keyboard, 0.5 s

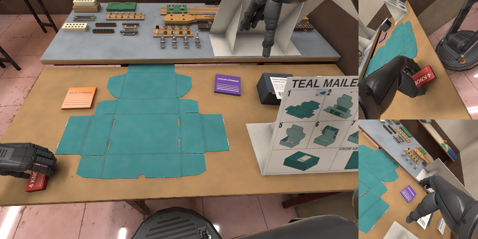R 190 231 406, 0 100 0, -21 0 98, 96, tips 15 -12 123, 21 106 124, 4 106 125, -13 107 122, -28 104 102. L -407 519 158, 0 100 -1, -99 0 -16, 50, tips 15 -14 124, 21 -80 126, 4 -78 125, -12 -79 122, -27 -81 110. Base. Head -12 50. Camera 1317, 2 82 57, 100 -2 0

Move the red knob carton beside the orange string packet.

L> x23 thumb 0 -1 0 index 0 10 0 middle 0 2 -1 ring 0 8 0 little 0 4 0
